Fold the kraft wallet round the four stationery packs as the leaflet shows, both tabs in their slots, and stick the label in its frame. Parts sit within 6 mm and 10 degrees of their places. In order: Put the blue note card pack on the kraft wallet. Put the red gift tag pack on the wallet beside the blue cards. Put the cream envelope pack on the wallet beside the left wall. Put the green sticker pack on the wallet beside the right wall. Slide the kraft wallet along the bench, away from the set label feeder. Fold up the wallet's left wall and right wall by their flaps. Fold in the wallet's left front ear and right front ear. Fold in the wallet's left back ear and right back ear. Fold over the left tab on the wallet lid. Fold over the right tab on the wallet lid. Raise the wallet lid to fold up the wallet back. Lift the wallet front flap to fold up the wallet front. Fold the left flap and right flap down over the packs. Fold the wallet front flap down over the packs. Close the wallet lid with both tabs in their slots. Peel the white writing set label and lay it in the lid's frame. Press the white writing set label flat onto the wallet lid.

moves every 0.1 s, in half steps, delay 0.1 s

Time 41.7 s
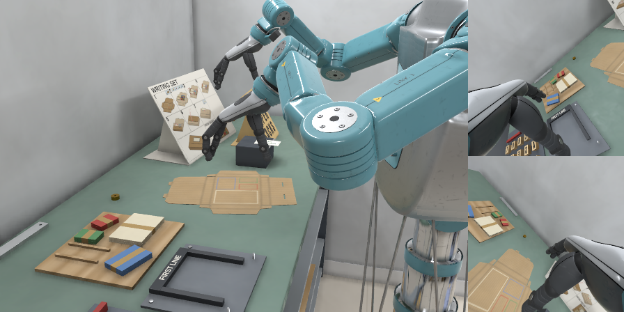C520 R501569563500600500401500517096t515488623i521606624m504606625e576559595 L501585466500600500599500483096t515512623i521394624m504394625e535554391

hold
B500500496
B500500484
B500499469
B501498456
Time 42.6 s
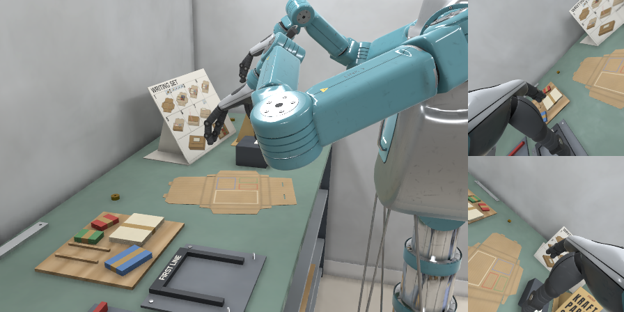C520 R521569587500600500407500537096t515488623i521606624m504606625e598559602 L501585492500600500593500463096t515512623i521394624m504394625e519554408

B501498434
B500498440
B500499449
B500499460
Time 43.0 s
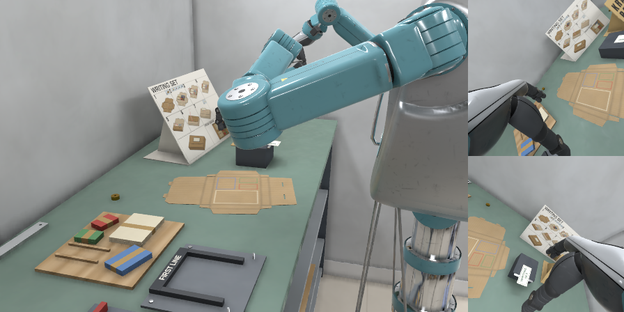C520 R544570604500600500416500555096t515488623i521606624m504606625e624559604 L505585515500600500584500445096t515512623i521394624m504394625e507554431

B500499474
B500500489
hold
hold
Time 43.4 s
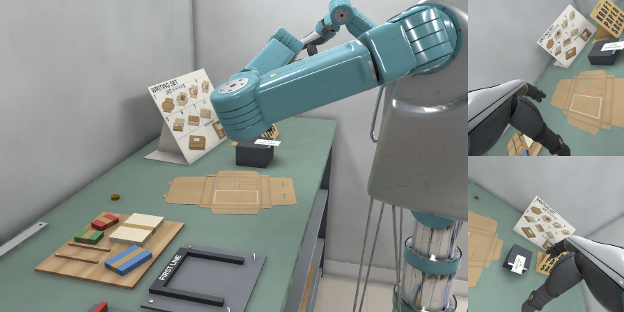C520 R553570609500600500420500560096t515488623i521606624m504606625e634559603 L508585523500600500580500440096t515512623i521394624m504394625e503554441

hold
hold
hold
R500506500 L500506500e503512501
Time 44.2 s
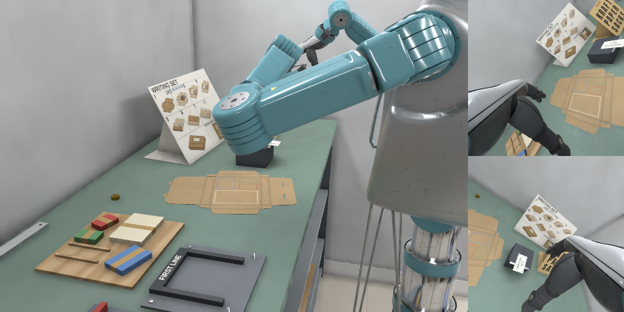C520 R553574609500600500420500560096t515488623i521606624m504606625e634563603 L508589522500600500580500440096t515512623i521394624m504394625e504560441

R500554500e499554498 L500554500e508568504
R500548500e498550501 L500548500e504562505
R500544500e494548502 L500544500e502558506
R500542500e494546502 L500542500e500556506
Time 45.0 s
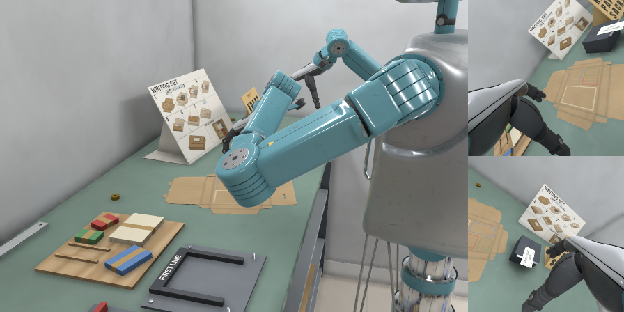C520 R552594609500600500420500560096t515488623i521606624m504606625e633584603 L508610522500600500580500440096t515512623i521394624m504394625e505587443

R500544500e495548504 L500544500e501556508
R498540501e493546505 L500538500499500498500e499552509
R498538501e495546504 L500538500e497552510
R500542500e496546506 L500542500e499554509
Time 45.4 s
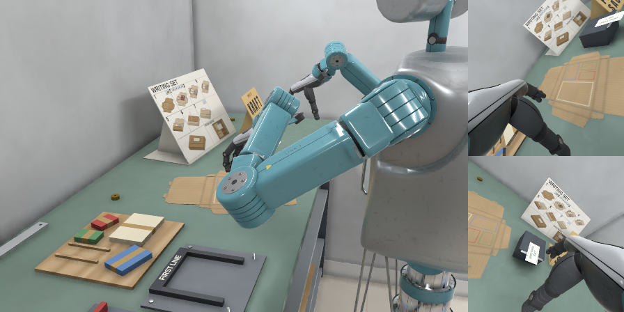C520 R552603609501600500420501560096t515488623i521606624m504606625e631595604 L508619522501600500580499440096t515512623i521394624m504394625e505599444

R500544500e498548505 L500544500e501558508
R500542500e496548506 L500542500e501556508
R500540500e496546506 L500540500e500556511
R500540500e496548506 L500540500e502558512
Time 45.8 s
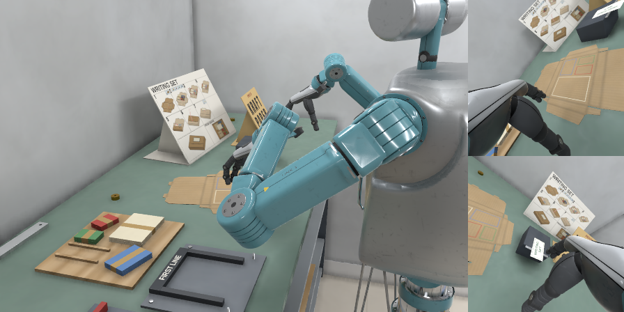C520 R552613609501600500420501560096t515488623i521606624m504606625e630605605 L508628522501600500580499440096t515512623i521394624m504394625e505611446

R502536499e494546507 L500536500501500502500e502558512
R502528499e490542508 L500528500e500554517
R500516500501500502500e489530506 L500518500e502542518
Le506524511
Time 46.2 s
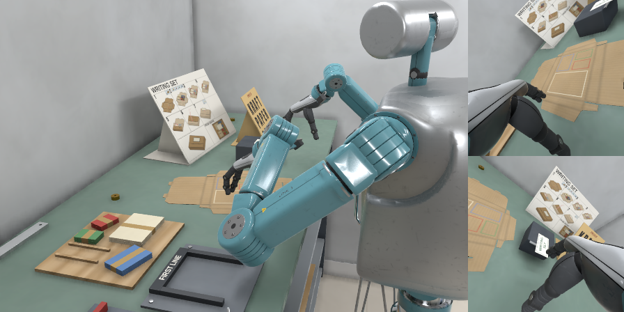C520 R553620609501600500420501560096t515488623i521606624m504606625e629614607 L508635522500600500580500440096t515512623i521394624m504394625e505623448

L502500499
R501500497
hold
hold
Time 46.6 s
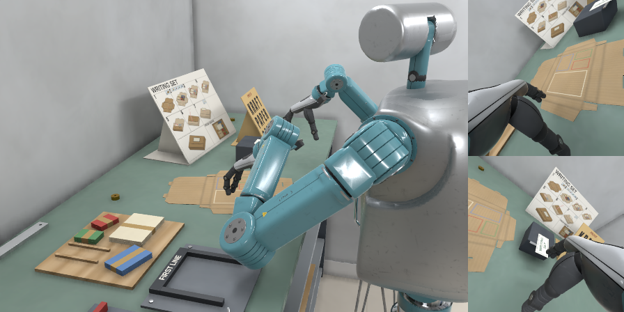C520 R553619609500600500420500560096t515488623i521606624m504606625e628616607 L508635522500600500580500440096t515512623i521394624m504394625e506626450

R515496512500490500500e529486510 L475468477511506500500t500498501i500502501m500503500e472466448
R533492526500480500500e559470521 L449438453522514501500t500492501i500508501m500508500e455432391
R547486536499472498500e575468519 L435448439522512501500t500489501i500511501m500512500e474436365
R553484540499466498500 L432476436515506501500t500488500i500512500m500512500
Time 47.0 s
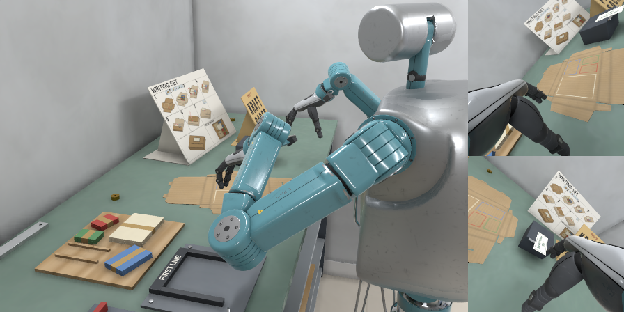C520 R557618612500600500415500552096t515488623i521606624m504606625e634613609 L501627516500600510576507435092t515507624i521400626m504399625e501619439

R545484537500470500500 L425496436503500501500t500494501i500503500m500501500
R534488528501478502500 L417506432489492500500t500480501i500512501m500506500
R525492523500484500500 L413512432483488500500t500496500i500502500m500501500e509470450
R525494521499486498500 L413512432482488498500t500484499i500511500m500507500e508474459
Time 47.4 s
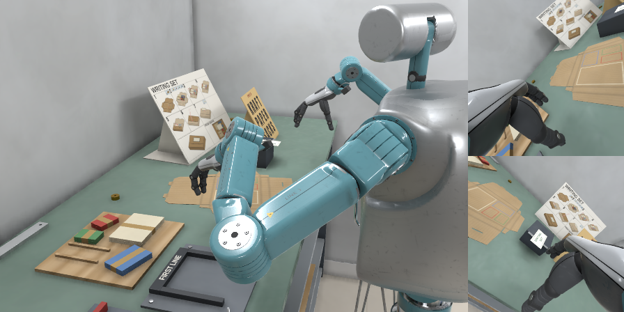C520 R566615619500600501406499534096t515488623i521606624m504606625e648608611 L484626502499600509577506437066t515491626i521412626m504408625e502610416

R530492523499482498500 L414512429487492499500t500508499i500496499m500501500
R536488527500478500500 L416510429492496501500
R536488529500478500500 L416510429496498501500
R533490526500480500500 L416512429498498501500i500498500
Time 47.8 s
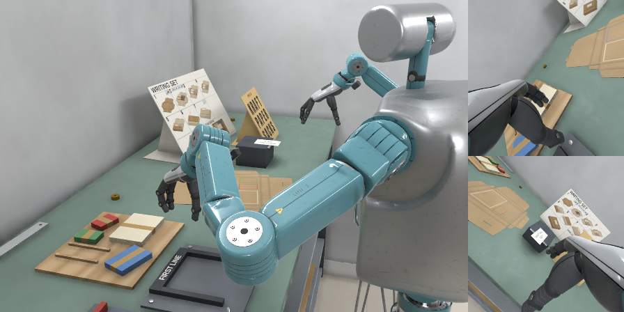C520 R573613625500600500402500520096t515488623i521606624m504606625e654605611 L465629486500600500580500440069t515494625i521411625m504410625e505603406

R527492522500482500500 L414512429
R524492519499484498500 L414512429
R521494516499488498500 L419512432501498502500
R516494513500490500500 L428512439
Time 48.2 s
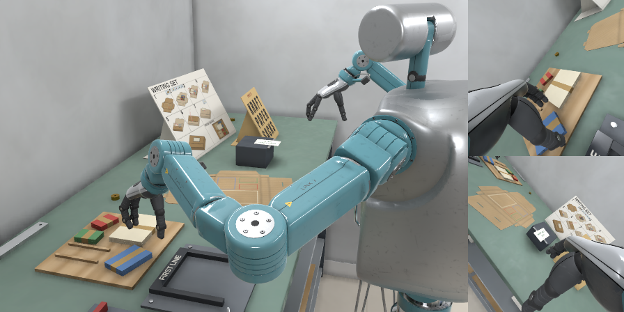C520 R579611629500600500400500506096t515488623i521606624m504606625e658603610 L447631471500600500581500441072t515497624i521410625m504410625e508596399

R509496507500494500500 L456506463
R503500503
hold
hold
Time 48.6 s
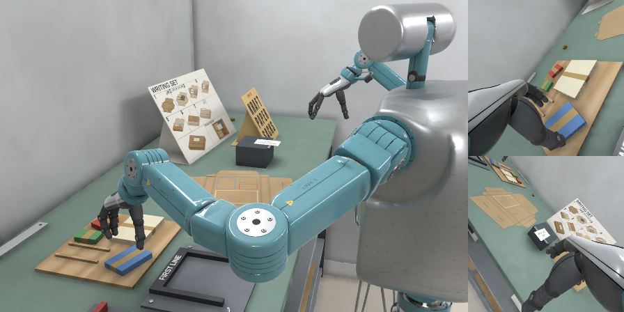C520 R580610631500600500400500503096t515488623i521606624m504606625e659602610 L440632464500600500581500441072t515497624i521410625m504410625e508596398

L500534500
L497566499
L499564498
L500542500
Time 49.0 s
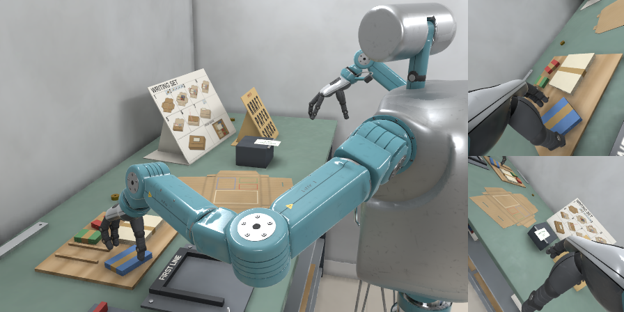C520 R580610631500600500400500503096t515488623i521606624m504606625e659602610 L439641464500600500581500442072t515497624i521410625m504410625e509598398

L501522502
hold
R500500500
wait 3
Lt500495500i500505500m500506500
Lt500489500i500511500m500511500
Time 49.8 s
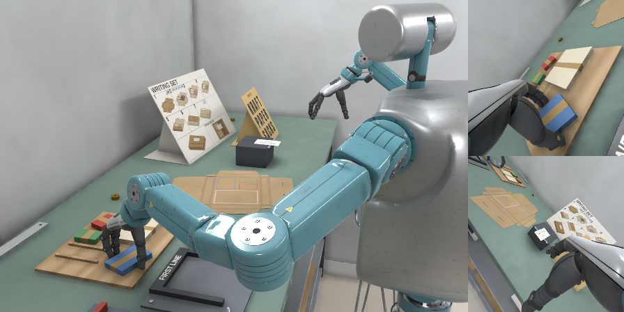C520 R581610631500600500400500503096t515488623i521606624m504606625e659602610 L439645464499600500581501442072t515497624i521410625m504410625e510600398

Lt500488500i500512500m500512500
Lt500499500i500502500m500503500
Lt500497500i500501500
Lt500492500i500503500m500501500
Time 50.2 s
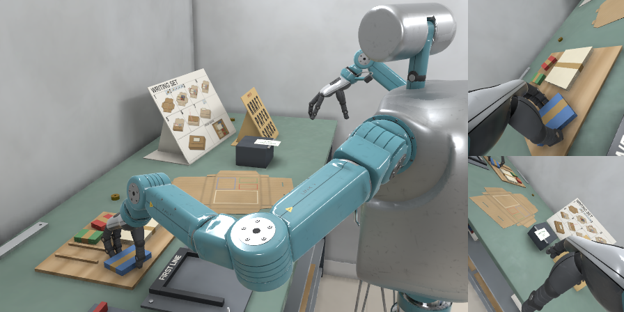C520 R581610631500600500400500503096t515488623i521606624m504606625e659602610 L439645464500600500581500442056t515489625i521418626m504418625e510600398

Lt500489499i500505499
Lm500503499
Lt501489499i500507499m500505499
Li500508500m500506499
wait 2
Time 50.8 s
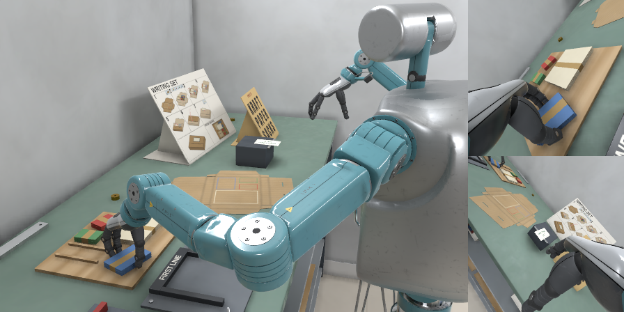C520 R581610631500600500400500503096t515488623i521606624m504606625e659602610 L439645464500600500581500442054t515487624i521419625m504419625e510600398

L500472500
L500446500
L503440509500498500500
L513456525500496500500
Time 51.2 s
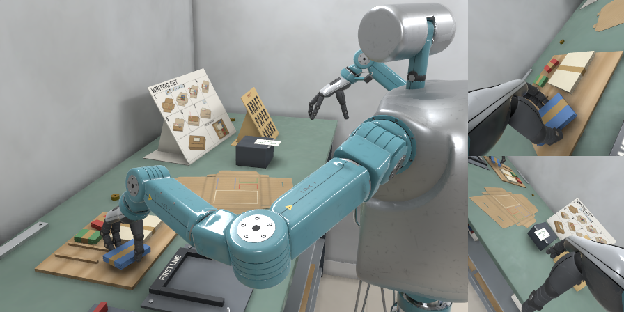C520 R580610631500600500400500503096t515488623i521606624m504606625e659602610 L439639464500600500581500442053t515488625i521419626m504419625e509598398

L527476556500492500500
L541492587500488500500
L546498600500486500500
L546500602502484499500
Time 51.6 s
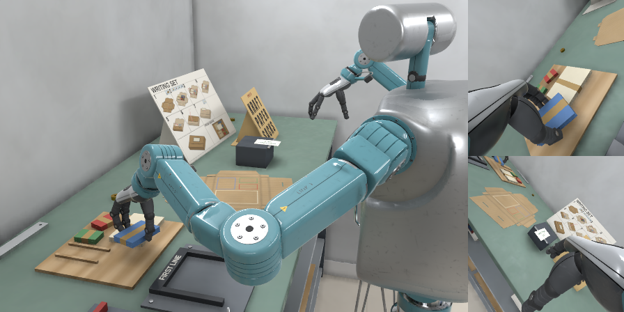C520 R580610631500600500400500503096t515488623i521606624m504606625e659602610 L445633475500600500584500446053t516488625i521419626m504419625e506602404

L546502602502486499500
L546504602503486501500
L546504602503486501500
L548504602503488501500
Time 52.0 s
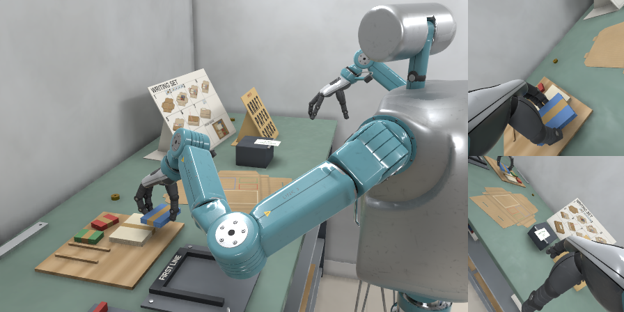C520 R580610631500600500400500503096t515488623i521606624m504606625e659602610 L455634498500600501590501456053t516488625i521419626m504419625e500611422

L547504600504490500500
L547504600506490500500
L547504600507490502500
L547504600507490502500e509510588
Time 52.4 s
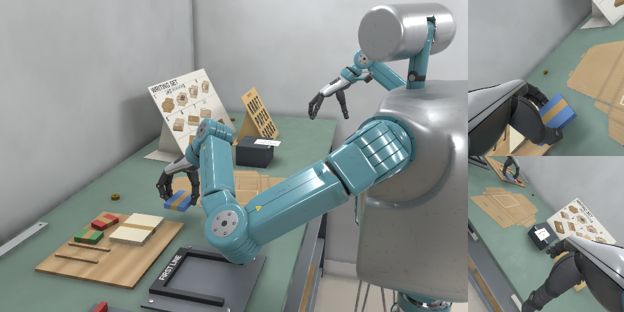C520 R580610631500600500400500503096t515488623i521606624m504606625e659602610 L465634520499600504593502465053t516488625i521419626m504419625e499617443

L547504600509490501500
L547504600509490501500
L547504600504488500500
L547504600499486498500e525474602
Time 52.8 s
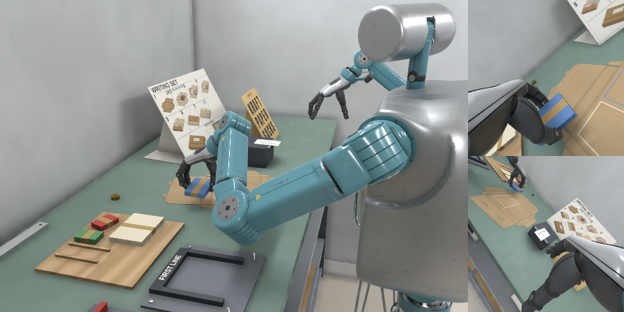C520 R580610631500600500400500503096t515488623i521606624m504606625e659602610 L475635542498600510596505472053t516488625i521419626m504419625e503619463

L546504602495482498500e528456609
L544504601490478497500e543450616
L545504599490478497500e556442616
L543502593490480497500e562426609
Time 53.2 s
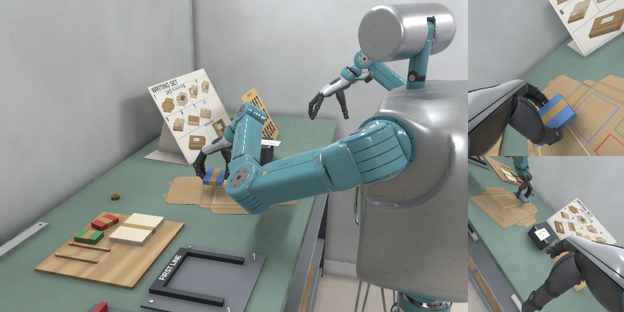C520 R580610631500600500400500503096t515488623i521606624m504606625e659602610 L485636564499600505599502486053t516488625i521419626m504419625e510611487

L529500562493486498500e549440574
L511500524497494499500e522474530
Le501496504
hold
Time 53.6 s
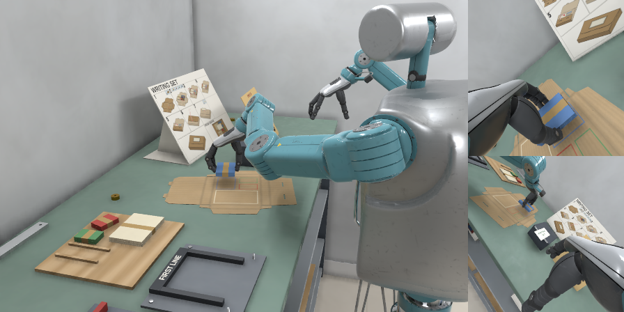C520 R581610631500600500400500503096t515488623i521606624m504606625e659602610 L491637577500600499600500496053t516488625i521419626m504419625e520600503

hold
L502518499
L502540499e498510494
L501544497e493506494
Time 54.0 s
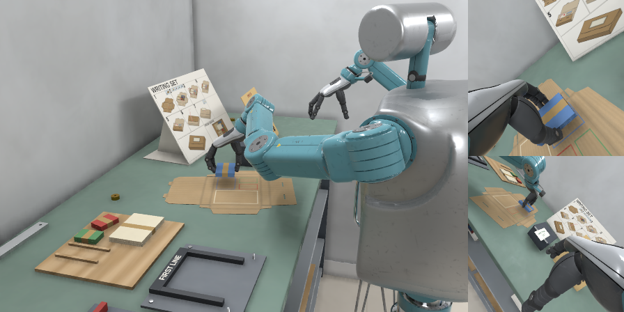C520 R581610631500600500400500503096t515488623i521606624m504606625e659602610 L491638577500600500600500496053t516488625i521419626m504419625e520601503

L500530500e496502495
L500520500e499502498
L500518500e499500498
L500512500e497500499
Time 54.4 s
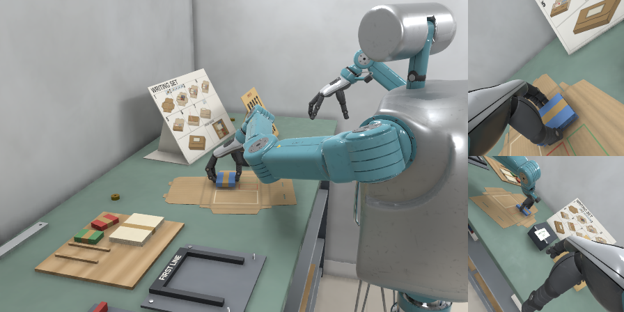C520 R580610631500600500400500503096t515488623i521606624m504606625e659602610 L491646577500600500600500496053t516488625i521419626m504419625e519601502

L500504500
hold
hold
L500504500t500493500i500504500m500502500
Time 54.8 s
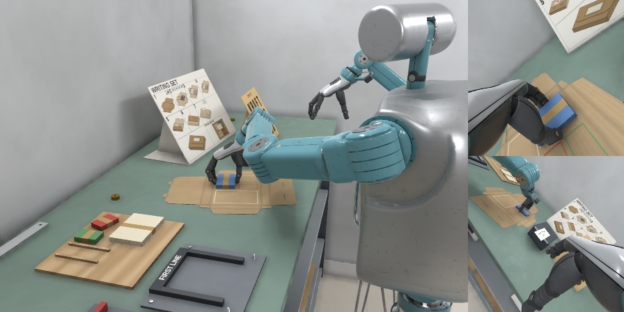C520 R581610631500600500400500503096t515488623i521606624m504606625e659602610 L491647577500600500600500496054t516488625i521420626m504419625e518601502

Lt500498500i500501500m500501500
Lt500501500i500499500m500499500
Lt500501500i500498500m500498500
Lt500502500i500498500m500498500
Lt500503500i500497500m500497500
Lt500505500i500494500m500495500
Li500494500m500494500
Lt500504500i500495500m500495500
Li500496500
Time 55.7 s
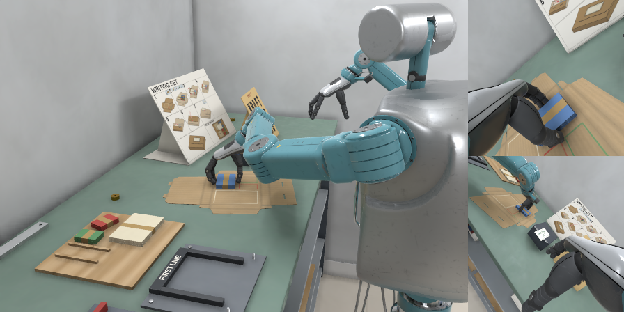C520 R581610631500600500400500503096t515488623i521606624m504606625e659602610 L491647577500600500600500496063t515493625i521415626m504414625e518601502

L498496501t500501500i500496500
L498470501e489474500
L497446499t500499500i500499500m500501501e478454498
L492440490500502500500i500502500m500502500e469450492
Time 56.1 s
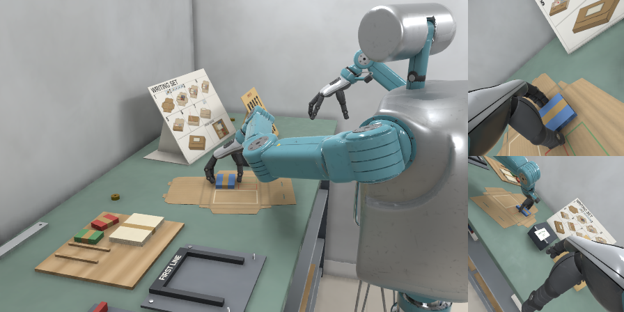C520 R580610631500600500400500503096t515488623i521606624m504606625e659602610 L491644577500600500600500496068t515495625i521411626m504411625e518599502

L479450478500504500500e461458476
L452468456499510498500i500502500e445478450
L430486438499514498500e435496428
L421496431499516498500
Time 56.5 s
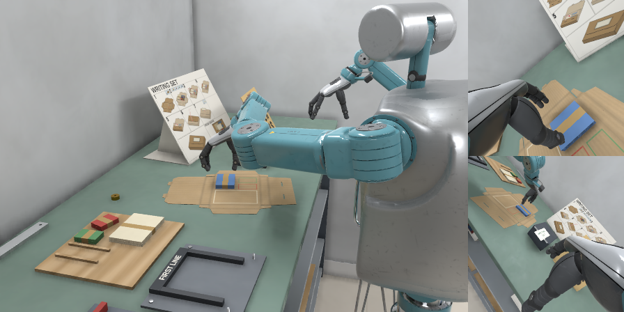C520 R581610631500600500400500503096t515488623i521606624m504606625e659602610 L486634572500600500600500492066t515494625i521413626m504413625e509591496

L421498431500516500500
L423498430500516500500
L422498428500518500500
L421500429500518500500
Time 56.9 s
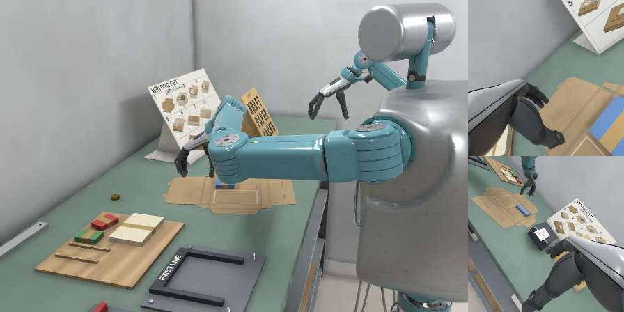C520 R581610631500600500400500503096t515488623i521606624m504606625e659602610 L469633557500600500598500480066t515494625i521413626m504413625e497592478

L421500431500516500500
L421500431500516500500
L421500431500516500500
L422500428500516500500
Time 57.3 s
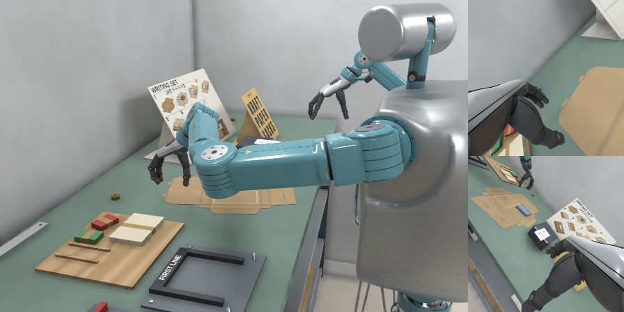C520 R581610631500600500400500503096t515488623i521606624m504606625e659602610 L452633541500600500594500467066t515494625i521413626m504413625e491593462

L423500430500516500500
L421498431500516500500
L421498431500516500500e495486463
L421498429500516500500
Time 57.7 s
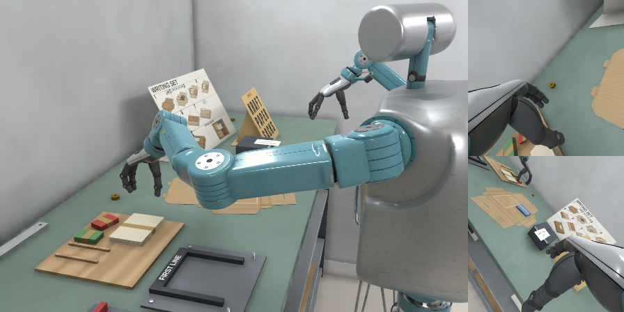C520 R581610631500600500400500503096t515488623i521606624m504606625e659602610 L435633526500600500590500456066t515494625i521413626m504413625e490592450

L423498430500516500500
L427500435500514500500
R500500500 L439500446501512502500
L467500469
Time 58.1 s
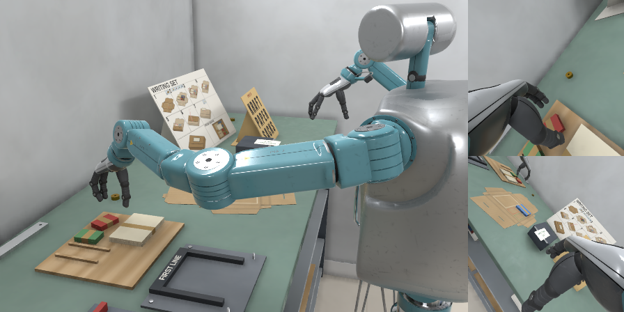C520 R580610631500600500400500503096t515488623i521606624m504606625e659602610 L418633511501600500584499446066t515494625i521413626m504413625e489590447

hold
hold
L500500500
L500506500t500497500i500503500m500504500
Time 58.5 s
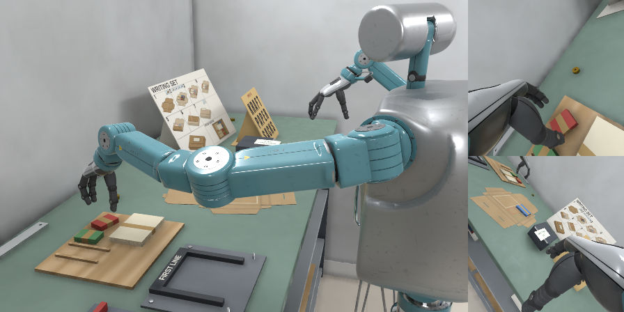C520 R581610631500600500400500503096t515488623i521606624m504606625e659602610 L414632507500600500582500443066t515494625i521413626m504413625e489589447

L500526500t500496500i500504500m500505500
L500542500t500496500i500504500m500505500
L499546498t500496500i500503500
L497540499m500501500
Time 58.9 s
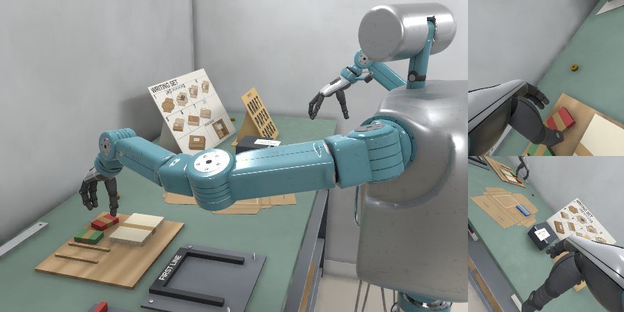C520 R581610631500600500400500503096t515488623i521606624m504606625e659602610 L414637507500600500582500443058t515491625i521417626m504418625e489591447

L500532500t500501500i500501500
L501524502t500499500i500501500
Lt500495500i500504500m500502500
L500504500t499500500i500501500m500500501
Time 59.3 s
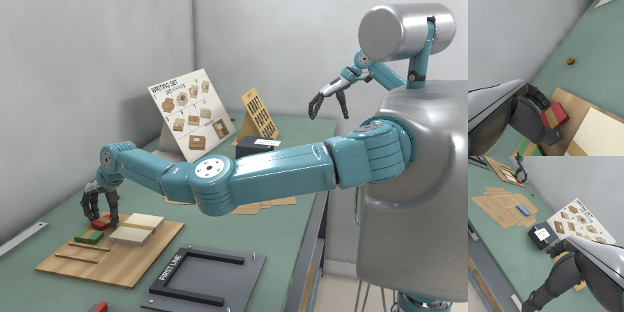C520 R581610631500600500400500503096t515488623i521606624m504606625e659602610 L414645507500600500582500443056t515489625i521418626m504419625e490595448

Lt500496500i500503500m500501500
Lt500493499i500504499m500502499
Lt500491499i500506499m500504499
Lt500490499i500507500m500505500
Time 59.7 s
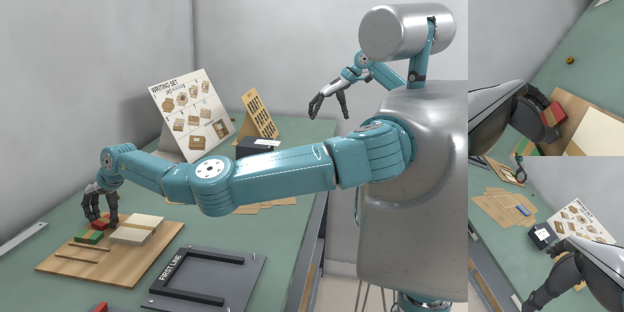C520 R581610631500600500400500503096t515488623i521606624m504606625e659602610 L414645507500600500583500443047t515484624i521423625m504421625e490595448

Lt500491499i500506500m500505500
Lt500492499i500505500m500505500
Lt501493499i500507499m500505500
Lt501492499
Li500507499
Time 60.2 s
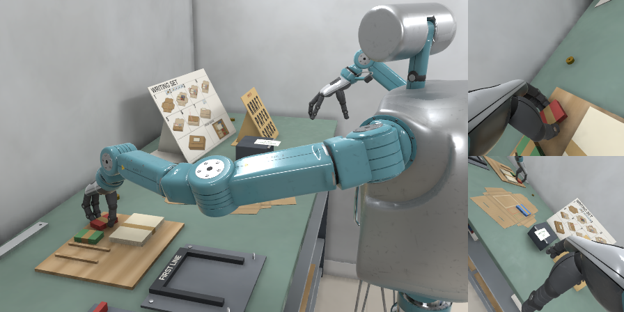C520 R581610631500600500400500503096t515488623i521606624m504606625e659602610 L414645507500600500583500444036t515478624i521427625m504426625e490595448

L500494500t501491498m500504499
L500472500i499507499
L503450501500502500500
L510446505500504500500
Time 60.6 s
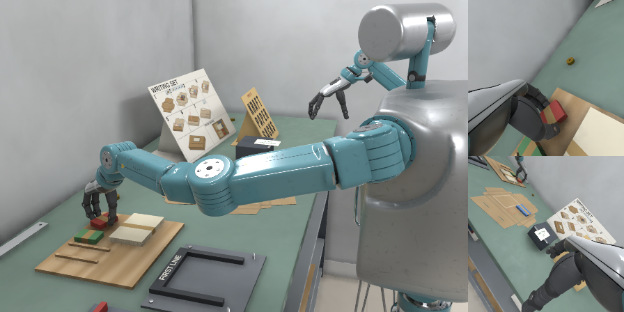C520 R580610631500600500400500503096t515488623i521606624m504606625e659602610 L414642507500600500582500443036t515478624i521428625m504427625e490594448

L523454517500508500500e495478487
L551474534500514500500
L576490551500522500500
L585502556499526498500
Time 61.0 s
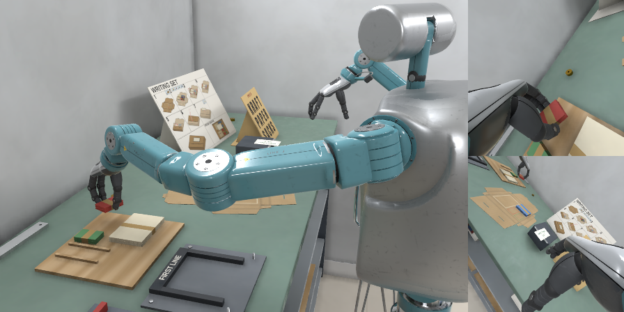C520 R580610631500600500400500503096t515488623i521606624m504606625e659602610 L420633511499600500579501438036t515478624i521428625m504427625e489590444

L585502558499526498500
L585504558499526498500
L585504556499526498500
L585504556502526499500e500504511
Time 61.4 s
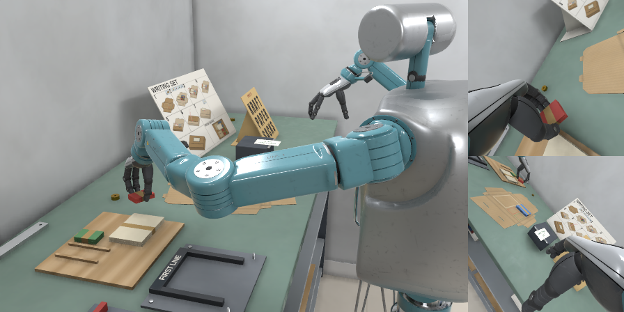C520 R580610631500600500400500503096t515488623i521606624m504606625e659602610 L438633523499600499565500424036t515478624i521428625m504427625e490593443

L587506557502526499500
L585504558500526500500
L585504556499526498500
L585504556499526498500
